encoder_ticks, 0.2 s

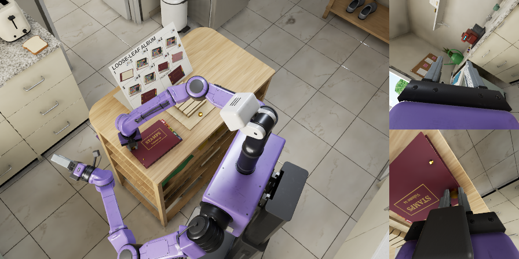R joints 95 6 63 64 -49 -81 -63, 572 -16 40, 0 0 -100, 65 76 0, 21. L joints 49 39 118 86 146 -55 -132, 738 238 211, 98 10 20, 22 -30 -93, 52. Torso joints 794. Base. Camera 18 495 1453, 21 -45 -87, -88 -47 3
3129,2118,2762,2773,1487,1124,1326,21,2609,2497,3385,3024,3710,1421,552,52,794,0,0,2048

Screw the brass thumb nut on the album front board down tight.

3163,2100,2703,2774,1535,1164,1669,9,2610,2497,3386,3024,3711,1422,551,52,793,0,0,2048
